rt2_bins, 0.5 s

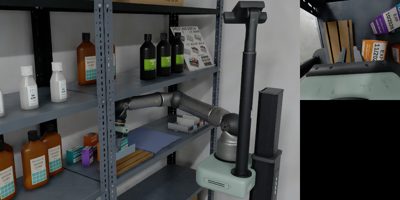R 522 309 935, 1 26 -97, 100 0 1, 22. Base. Camera -512 1464 1554, 56 -79 -23, -82 -58 0

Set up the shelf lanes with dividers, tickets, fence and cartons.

0 128 128 102 127 130 128 204 128 128 128
